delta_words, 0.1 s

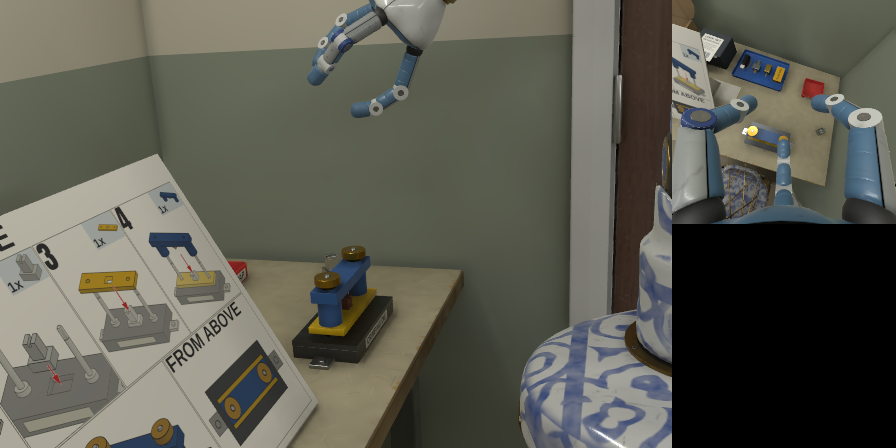R -9 98 911, -76 64 13, 37 27 89, 70, tips 0 -42 147, 37 21 147, -37 21 147. Base. Camera 408, -2 29 96, 100 7 0

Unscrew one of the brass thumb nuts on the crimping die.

R right 1 down 15 away 5 tipnear 4 cw 3 tipright 3 close 12t500508500i493496500m507496500 B500500500
